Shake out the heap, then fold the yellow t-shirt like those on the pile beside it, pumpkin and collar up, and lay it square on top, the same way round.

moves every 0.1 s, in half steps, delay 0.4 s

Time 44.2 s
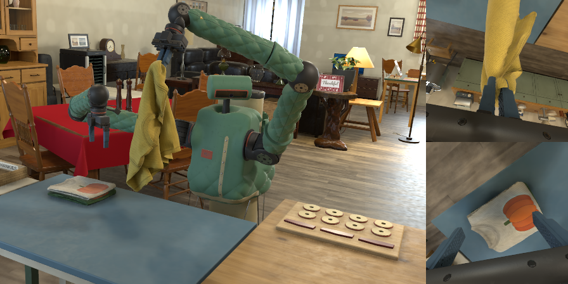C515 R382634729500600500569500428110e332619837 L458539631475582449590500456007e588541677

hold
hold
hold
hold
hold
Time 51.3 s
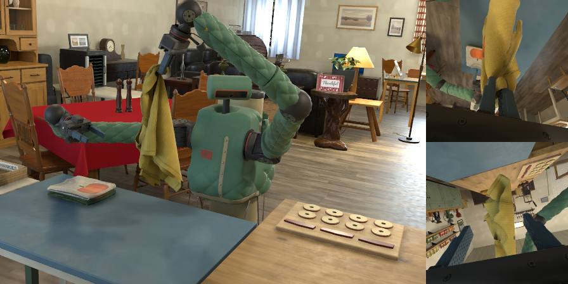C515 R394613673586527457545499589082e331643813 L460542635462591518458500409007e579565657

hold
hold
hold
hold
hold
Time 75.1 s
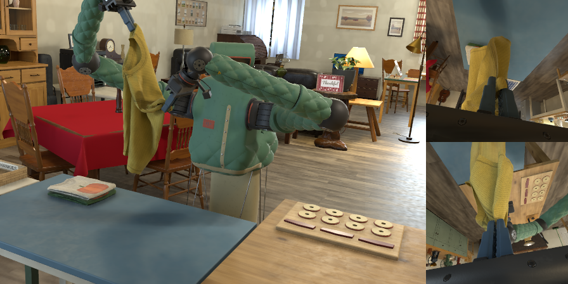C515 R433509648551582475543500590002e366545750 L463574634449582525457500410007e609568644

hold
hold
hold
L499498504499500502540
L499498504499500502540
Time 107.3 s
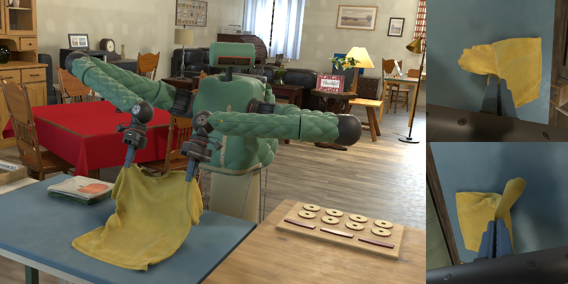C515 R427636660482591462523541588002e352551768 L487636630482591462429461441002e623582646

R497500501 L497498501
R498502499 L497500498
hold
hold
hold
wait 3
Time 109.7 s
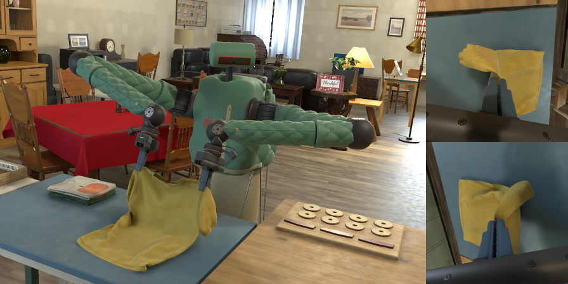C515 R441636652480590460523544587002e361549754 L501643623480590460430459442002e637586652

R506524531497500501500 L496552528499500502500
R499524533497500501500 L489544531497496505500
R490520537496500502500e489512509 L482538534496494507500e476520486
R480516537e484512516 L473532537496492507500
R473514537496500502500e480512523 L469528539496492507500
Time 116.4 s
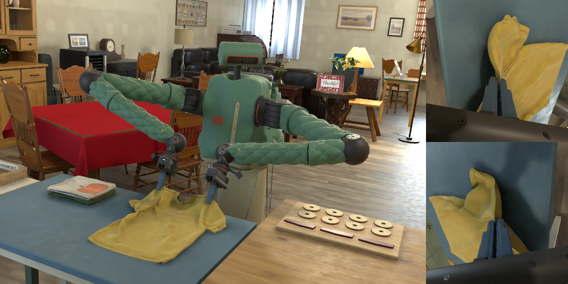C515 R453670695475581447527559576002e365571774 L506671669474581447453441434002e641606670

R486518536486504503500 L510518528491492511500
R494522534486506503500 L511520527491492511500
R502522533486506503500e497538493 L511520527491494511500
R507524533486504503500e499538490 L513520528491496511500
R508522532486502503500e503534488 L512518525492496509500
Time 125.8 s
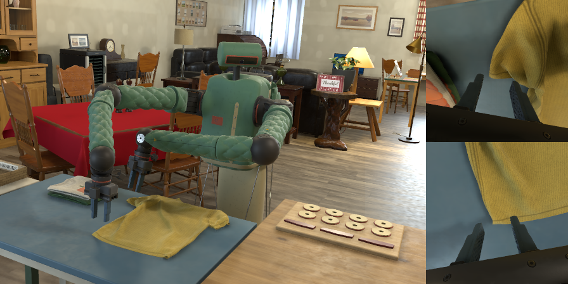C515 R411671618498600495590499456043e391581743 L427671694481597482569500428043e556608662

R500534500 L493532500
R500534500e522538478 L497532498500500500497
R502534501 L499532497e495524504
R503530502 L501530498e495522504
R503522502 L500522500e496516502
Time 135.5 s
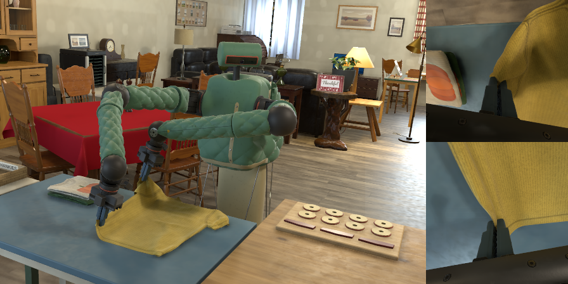C515 R412675617475597502587524457003e404578734 L439660697471596502574524437003e575579660

R512496496504500512500e537542474 L552496477510484507500
R515498496504500512500e539544473 L552502477509482508500
R515500496504500512500e544538474 L552508477509484508500
R515500496504500512500 L553512478508484510500
R516502494504498512500 L553516478508484510500
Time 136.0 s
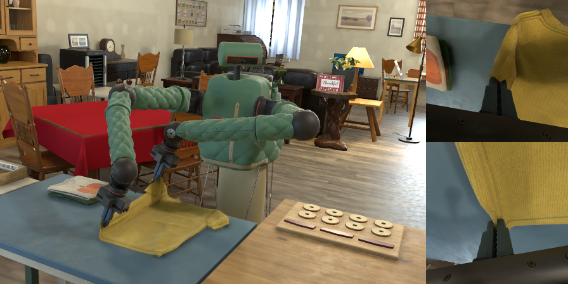C515 R416674615465593506584534459003e411580729 L453657690464593506580534451003e596583660

R515502496504498512500 L548520479508484510500
R511504498504500512500 L541520482509484508500e555530511
R510504499504500512500e543548476 L537522484511482509500
R508504498504500512500e538556479 L532524488508484510500
R508508498504498512500 L529528488507484512500
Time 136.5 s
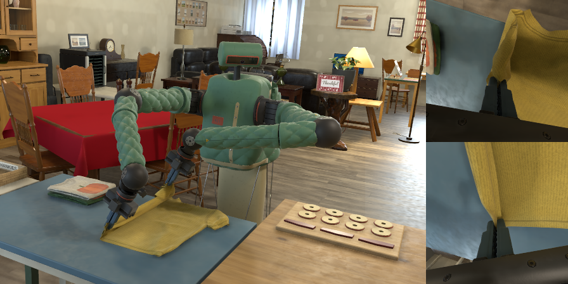C515 R420675613455589509581544461003e419583725 L466660683455589507583544466003e615590662

R506504499504498512500 L524528489504484512500
R506508502504498512500 L524536492504484512500
R506506502504500512500 L522538493504484512500
R507508500504500512500e543556483 L519540493507484512500
R503508499503500509500e536560486 L513540494505486511500
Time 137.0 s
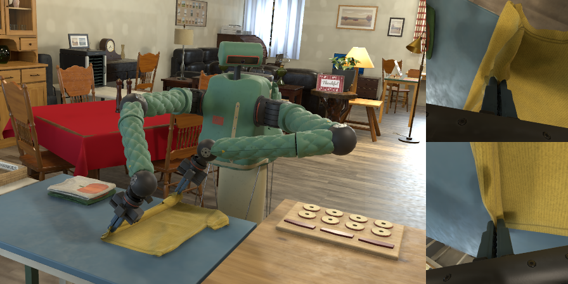C515 R423677611446583512576554463003e424588722 L475667678446584507582554482003e629597665

R501508503503498509500e532554488 L508534498503488509500e514530507
R499504504 L504524501503492507500e507524504
R501498503501500506500 L502510501502494504500e503516502
R499500504 L501508503e496514499
R501498503500500500500
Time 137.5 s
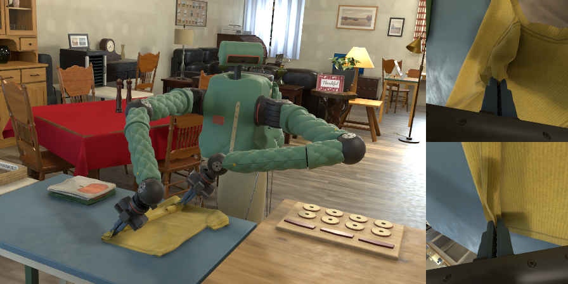C515 R424680611439578515570562466003e429594720 L480677676438578502578562495003e637606668

hold
R498498503
hold
hold
L497496505
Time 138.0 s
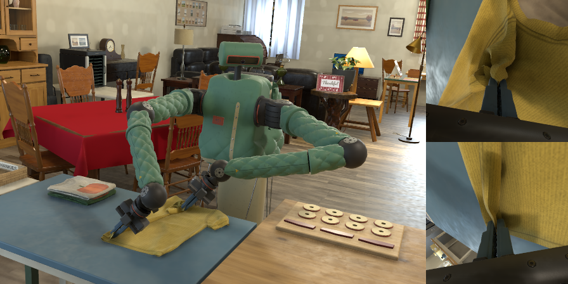C515 R424681611437576515569564466003e430595719 L481680676436577501577564499003e638608669

hold
hold
hold
R497494505 L497496505
R496492507 L496492507
R490490508 L490488508
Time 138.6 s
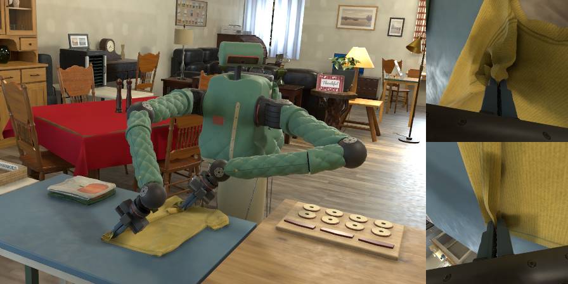C515 R424681611437576515569564466003e430595719 L480680676436577501577564499003e638608669

R489490509 L487488508
R486492510 L484490509
R486494510 L483496511
R484498509 L483500511
R487500508 L483504511
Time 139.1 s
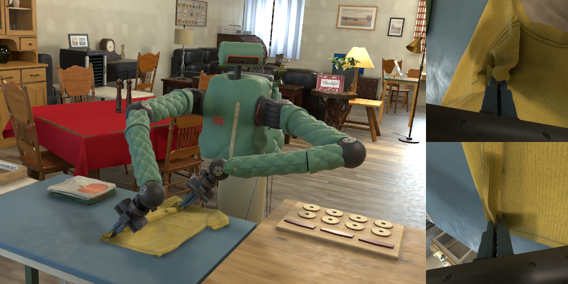C515 R423680612437576515569564466003e428594720 L479679677436577501577564499003e636607668

R490502508 L487504508
R494500506 L492502509
R497498505 L497500505
hold
hold
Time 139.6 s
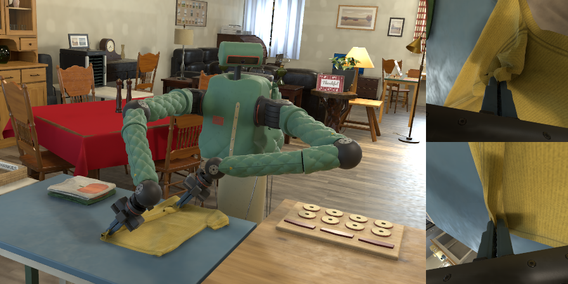C515 R420680613437576515569564466003e425593721 L475679679436577501577564499003e632609667

hold
L499492504498502499500
R499494502499500497500 L498486506499504497500
R501490503497500493500 L497476508499508494500e486476493
R499486504496500492500 L494466508496510492500e475468491
R497486505495502489500 L489458512495514489500
R497486505496502488500 L486456514494516487500
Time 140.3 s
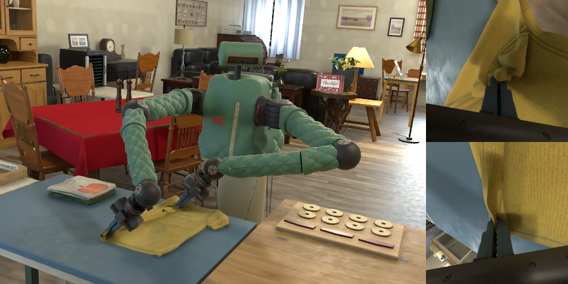C515 R420680613437576515569564466003e425593721 L475679679436577501577564498003e632608667

R497486505496500488500e499512497 L481456514494516487500
R497488505496500488500e500508500 L479460517494516487500
R492488504494502487500 L471460522492518487500
R490490508494502484500 L463460523490522486500
R487490508494500484500 L453460527490522486500e422462484
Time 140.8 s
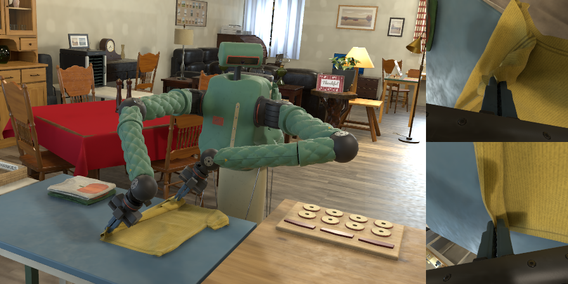C515 R419678613444582513574557464003e419591724 L472670681443582505581557487003e625598664

R482490512494500484500 L447464529490522486500
R482492512494500484500 L443470532488522485500
R481492511494502484500 L443478532488522485500
R483498511496502485500 L446490531489520488500
R484498509494500487500 L447498529488518492500e412492494
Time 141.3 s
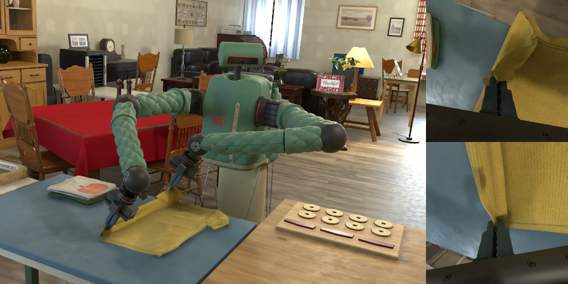C515 R417676614454588510580546461003e411589728 L464661686454588508583546469003e608588661

R486500510496500488500 L448504528488518492500e416492497
R483500511496500488500 L449508526488518492500e416496499
R485506512496500488500 L453514527488516492500e422506501
R486504510495500489500 L459514521490514493500e434508502
R493502507497500493500 L473512516493510496500e450506503
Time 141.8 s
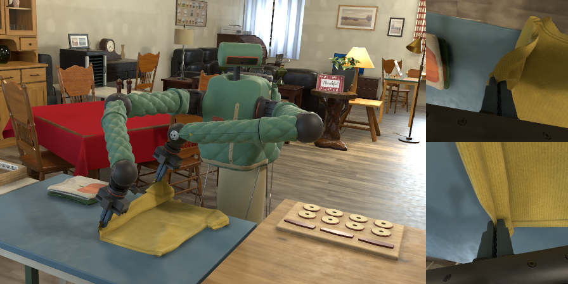C515 R413676616466594506585533459003e402588733 L450658693465593506580534450003e587582659

R495498504499500494500 L483508511497506498500e467508502
L494502506e486512500
R501496503 L499498502498502499500e491512499
L502496501
hold
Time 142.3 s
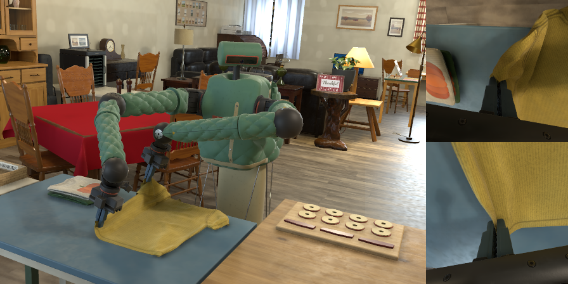C515 R410677618474596503587525458003e397590737 L439662698471596502575524438003e572580660

hold
hold
hold
L503498502
hold
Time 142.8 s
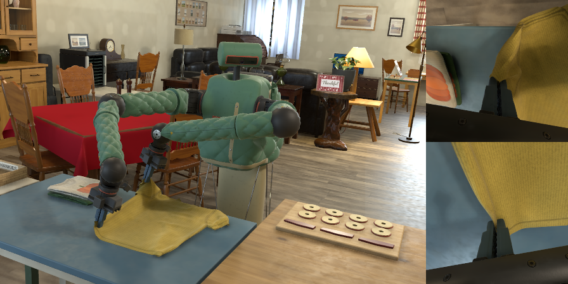C515 R409677618475597503587524458003e397590737 L439662698471596502574524437003e572580660

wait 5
R502496501499500502500 L503494499502498501500
R504496501501500503500 L508492498503496502500
R507494500501500506500 L517490492505494503500
R508494498502500508500 L524488489506490506500
R511494498503500509500 L532486485507486507500
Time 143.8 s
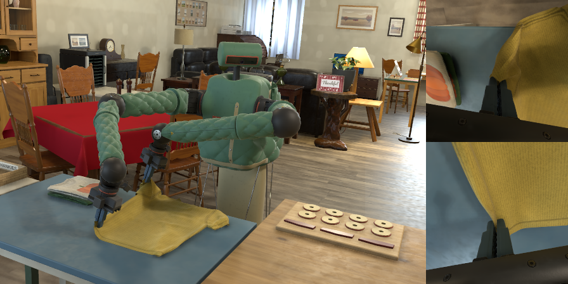C515 R409677618475597503587524458003e397590737 L439662698471596502575524438003e572581660

R514494497503500509500 L536488486510486507500
R515494496502500511500 L539492481510484507500
R512494496504500512500 L539496481510484507500e559520498
R512496496504500512500 L541498482509482508500
R514496497504500512500e550516468 L543500483511482509500
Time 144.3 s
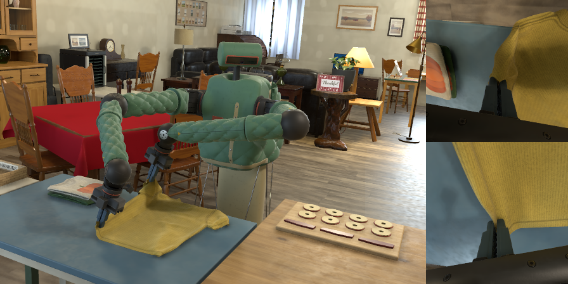C515 R412677617468595505586531458003e401590734 L446660695466594505579531447003e583583659

R512498496504498515500e554514469 L548506479509482511500
R515500496504498515500 L548512479509482511500
R512502496506500513500 L548522479511480512500
R511502498506500513500 L544522477510480514500
R510502499504500515500 L539526481508480513500
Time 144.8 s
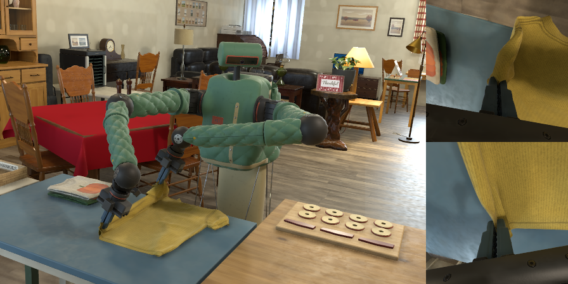C515 R415677615458590509582542460003e409588729 L457660689458590507583542463003e601586660

R510502499503498514500 L534526484507482512500
R508502498504498512500 L529528488507484512500e545534511
R508504498504498512500 L525530488507484512500
R508506498504500512500 L524534489505484511500
R504508501504500512500 L520536492505484511500
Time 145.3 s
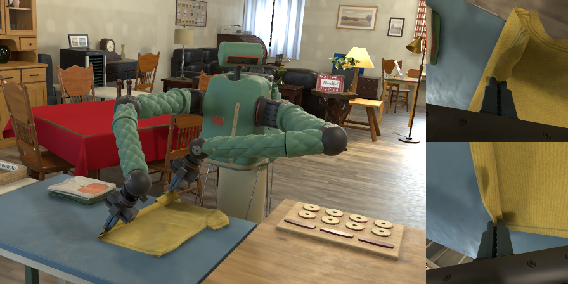C515 R418678614447584512576553463003e417590725 L468667683447585507582553481003e619596662

R504506501503498509500 L516534494505486511500
R503504502503498509500 L512532496503488509500
R501500503 L507524500503492507500
R503500502501500503500 L502514501501494503500
R499498502
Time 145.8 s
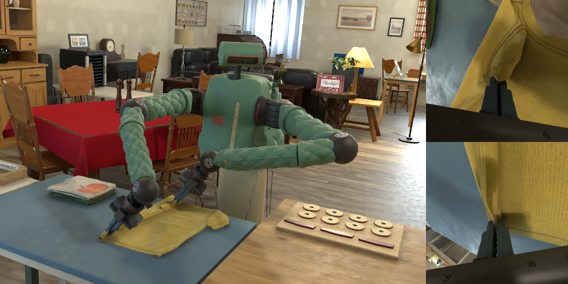C515 R420680613439578514571562466003e424593722 L474676680438579503579562495003e629605666

L501500503
L501498503
hold
hold
hold
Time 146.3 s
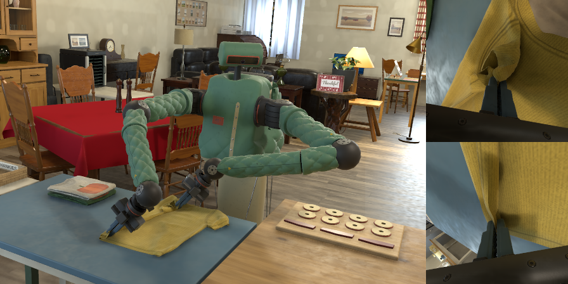C515 R421681613437576515569564466003e426594721 L475680679436577501577564499003e632609667

L498498503
L497498505
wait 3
R499492504500500500515 L499494502500500500515
R499490504 L499490502e492494497
R501488503 L501488503
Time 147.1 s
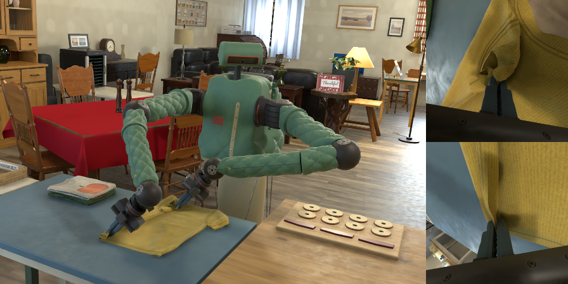C515 R421681613437576515569564466003e426594721 L474680679436577501577564499003e631609667

R502492501 L502490504
R502492501
hold
R503496502 L503498502
R507498500 L507498500
R517496497 L516496498
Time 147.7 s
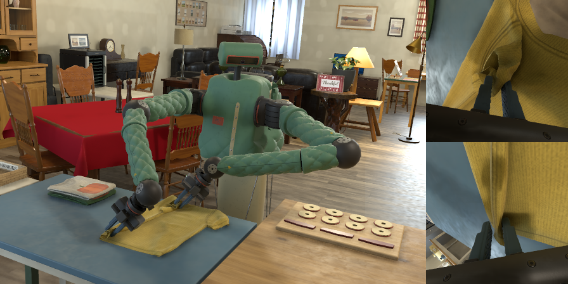C515 R421680612437576515569564467018e426593721 L475679679436577501577564499018e632607667

R522492493 L524492497
R528486490e555524479 L532488495
R531482489500500500503 L534484496500502500503
R527478492498502499500 L527480499499502497500
R517474497494504494508 L521476502500504493508e506476502
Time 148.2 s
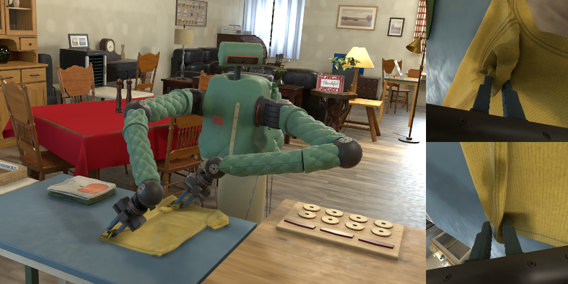C515 R423679611437576515569564467018e429594720 L477678678436577501577564499018e635607668

R513464499492506487500 L520464499500506486500e497462498
R517450499488506482505 L528450497499510480513
R519444503489506481500 L536444493498512477500
R516442508489506481500 L541446489497512476500
R512446515492502480500 L539448481496512478500
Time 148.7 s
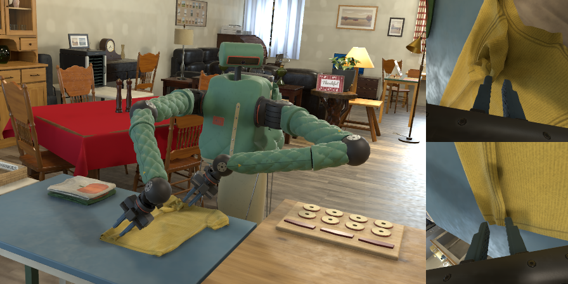C515 R430675608439578515570561464026e431591719 L485674677438579502579562497018e641601670

R506450523494498479504 L538452475494510479504
R505450532496494481500e457478522 L538454465493510481500e503468507
R506450542496494481500e453476527 L537456460493510481500e502468501
R505452554496494481500e445478533 L535456451493510481500e498474499
R502452562496496481504e438482538 L534456446493512481504e492478497
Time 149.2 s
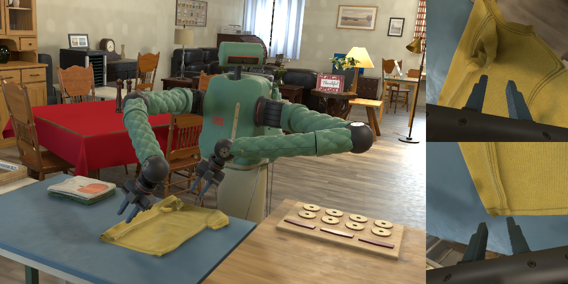C515 R434662610454588509578545456035e420582724 L494661673455589505588546487035e644591672

R500456572496496481500e431484545 L532460437493512481500e488478497
R499458577496496481500e431488550 L531464432493510481503
R494460588497494479500e423494557 L529466423493510481500
R493460594499494480504e422494566 L528466418493510481500
R490466602498494482500e423498569 L528470415492510483500
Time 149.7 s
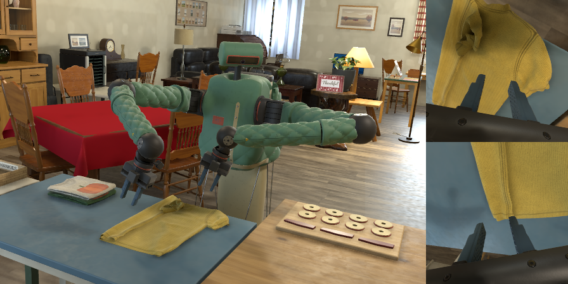C515 R435650622468595503586530459039e401572737 L503651661470595503592530476039e645583673

R489472599498496482500e427506569 L527476417494510484500
R489478582499498487500e446506555 L520484434494506487500
R492486555499498490500 L512490457496504492503
R497492529 L507494478496502495500
hold
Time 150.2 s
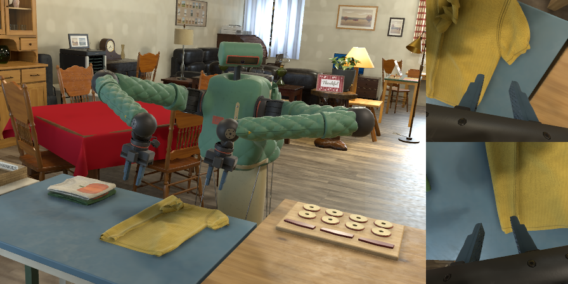C515 R434641644484599499592514463043e379567758 L511643639485599500593514467042e641577672

hold
hold
hold
hold
hold
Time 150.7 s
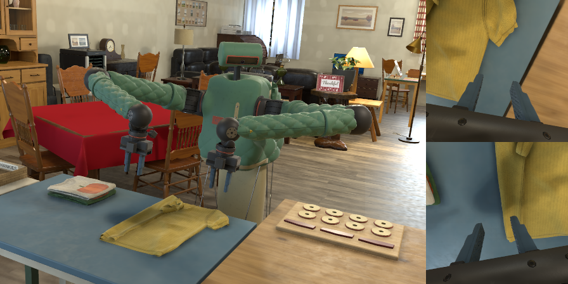C515 R433639654490599498593509464043e374567764 L514642631490599498593509464045e639577671

hold
hold
hold
R498498503
hold
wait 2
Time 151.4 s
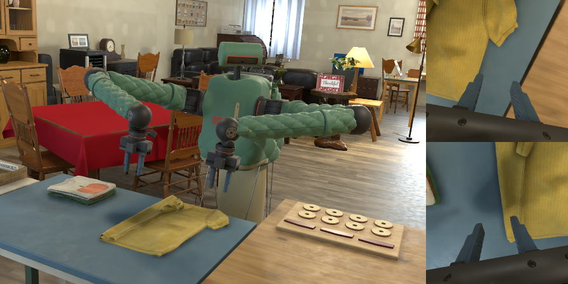C515 R433639654490599498593509464043e374567764 L513642631490599498593508464045e639576671

R503500509500496500500 L492498497
R506506516501490498497 L486498488
R513512528501480498500 L474500478499502497500
R518518538502474497500 L465500469499504497500
R522520543502470497500 L460504463498504496500
R522522543503468495496e489522505 L461506462498504496500e435502476
R523522544503466495500e489522505 L458510462498504496500e429502477
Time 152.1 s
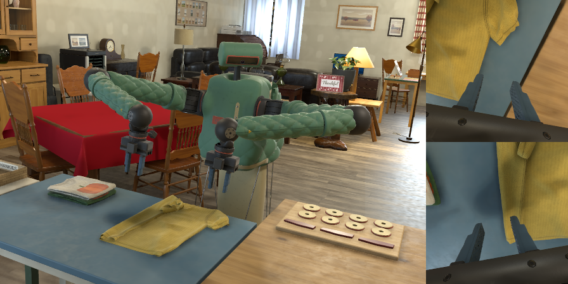C515 R434640656491600498595508468040e373568765 L512642629490600498593508464045e636577670

R523522542503466495500e491524503 L461510464e432506479
R524524540503466495500e492528502 L461514464497502498500
R522522536503466495495e492528502 L461512464497504498500
R519522532502466494500e496524499 L461514464498504496500
R521522531502466494500e498526496 L461516464498504496500
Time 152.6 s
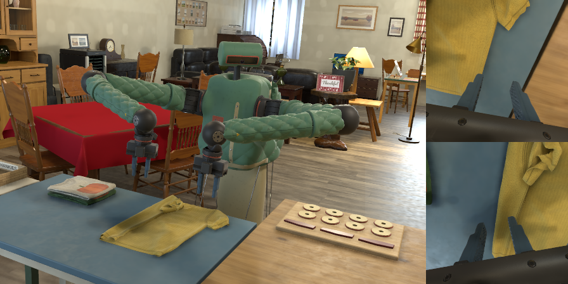C515 R440646666494600498600505496036e369572769 L501644619493600498592505460045e622576665

R517520528502466497500 L462516467498504496500
R517522526501466498496 L463518468497504498500
R518522524501468498500 L465518469497502498500
R518522524500468500500 L465520469
R517520521500466500500 L464522471
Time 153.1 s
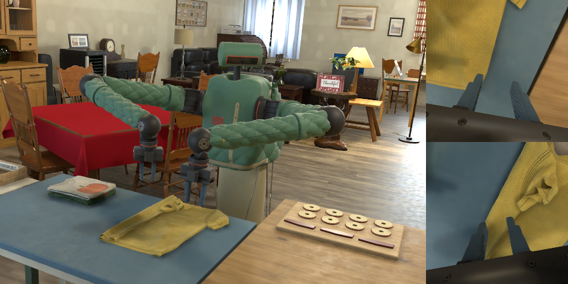C515 R445653674499600499596501527031e366576771 L492649609496600497590502457045e608578662

R518522519500464500497 L464528471
R518522517500466500500 L466530472e435528493
R519522515500466500500 L467534473500500500497e434530494
R520522513500466500500 L469536474e430532494
R520522513500466500496 L469538474
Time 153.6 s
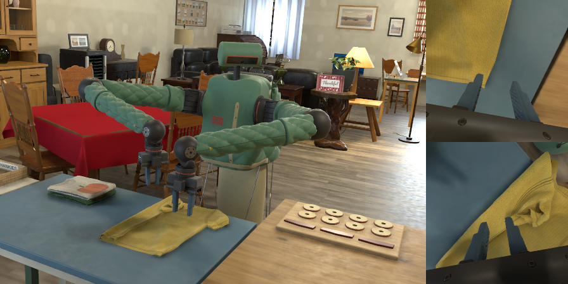C515 R450659679500600500584500554024e366581771 L482655601498600496590500456045e596583660

R517520511500468500500e507520486 L470538477
R516520508500470500500e507516486 L473538479
R512514503500476500500 L479528484497500501500
R509508504500484500500 L489518491
L495506497
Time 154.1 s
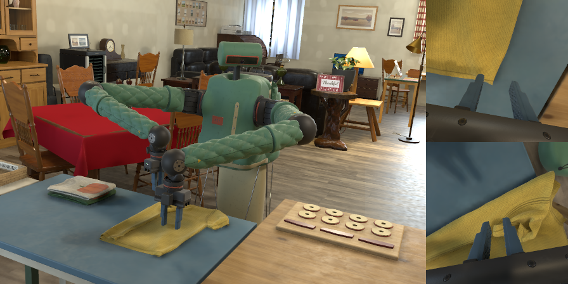C515 R454665682500600500564500577020e366584769 L474665594498600496590500456042e583588659

hold
hold
L501496503
hold
hold
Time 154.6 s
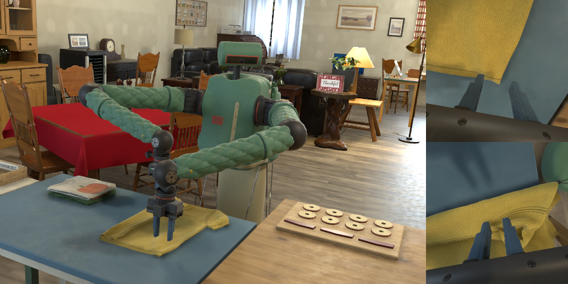C515 R457668683500600500551500586020e367585767 L470671590498600495590500456042e578591659

hold
L502496501
hold
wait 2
R501502503500498500503
R501508503500498500509
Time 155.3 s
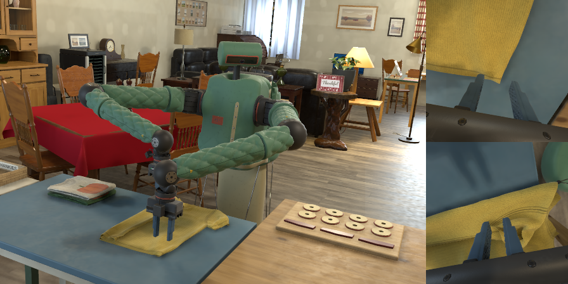C515 R457668683500600500552500586020e367585767 L470671590498600495590500456042e578591659

R502518504500496500500
R505526503500496500507
R505532503500494500500
R506530502498494499500
R508532498
R512530496e513524480
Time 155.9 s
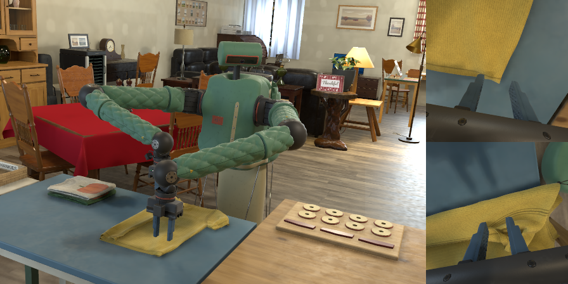C515 R457672683500600500549500587036e367587767 L470671590498600495590500456042e578591659

R516522494e519516474
R522510493
R526504491
R529500488
R532498485
